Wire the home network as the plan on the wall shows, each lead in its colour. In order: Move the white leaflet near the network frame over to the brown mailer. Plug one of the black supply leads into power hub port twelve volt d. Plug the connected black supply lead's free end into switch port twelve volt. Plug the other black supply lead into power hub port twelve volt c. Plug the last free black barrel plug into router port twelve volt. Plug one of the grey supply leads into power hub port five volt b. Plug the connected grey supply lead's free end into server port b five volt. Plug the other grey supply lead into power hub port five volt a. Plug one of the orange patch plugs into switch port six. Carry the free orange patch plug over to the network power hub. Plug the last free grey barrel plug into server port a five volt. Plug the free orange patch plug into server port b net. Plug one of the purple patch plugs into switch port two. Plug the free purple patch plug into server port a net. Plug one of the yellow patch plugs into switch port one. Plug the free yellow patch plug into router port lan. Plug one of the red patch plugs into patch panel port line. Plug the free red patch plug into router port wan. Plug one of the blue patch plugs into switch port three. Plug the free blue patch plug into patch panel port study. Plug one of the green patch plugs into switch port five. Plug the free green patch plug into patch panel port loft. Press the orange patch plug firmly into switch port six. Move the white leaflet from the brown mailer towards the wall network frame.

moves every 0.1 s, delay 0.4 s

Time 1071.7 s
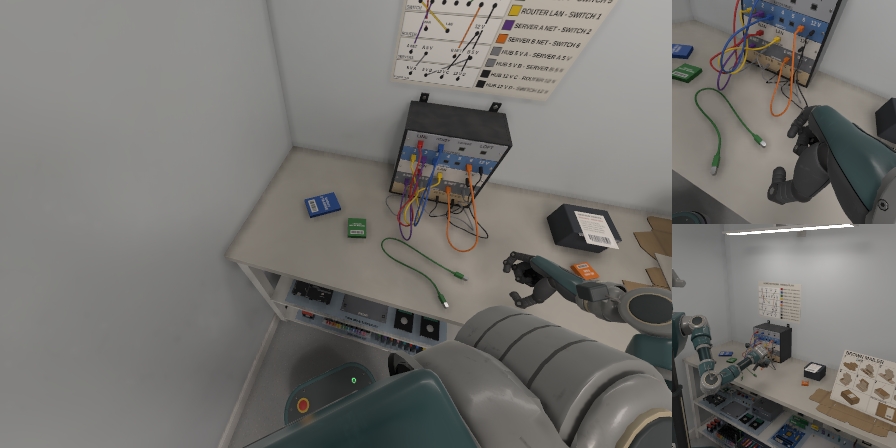C555 R597631301458590506514500599028t516517607i516577607m506544575r490541566l479539559e580605202

R491502503500485501500t501508500i501494500
R489503503499482501500t500505498i501495498m500500498r500500499l500500499
R488503503499480501500t499495500i500498500m500500499r500499500l499500500
R488503502499480501500t500499500i500496501m500500501l500500501
R488502502500481501500t500501501m500500501l500500501
R488502503500481501500t501504500
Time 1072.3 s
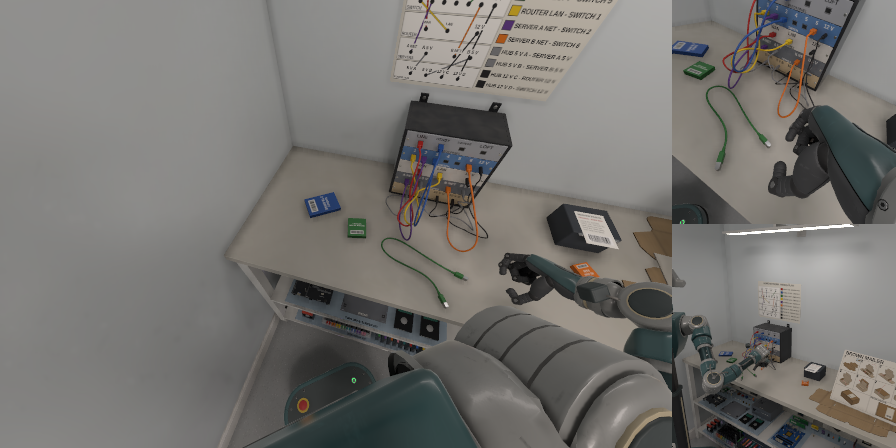C555 R595632301457590501502499600017t517525607i517570608m506544575r490541566l479539559e583605204

R488503503499481500500t500503499i500497499
R488503503499481500500t501511496i502488495m500500498r500501498l500500498
R488503502499481501500t500501500i500500499m500500501r500501500l501500500
R487503502500481501500t500499501i499504501m500500501
R487504502500480501500m500500501r500500501l500500501
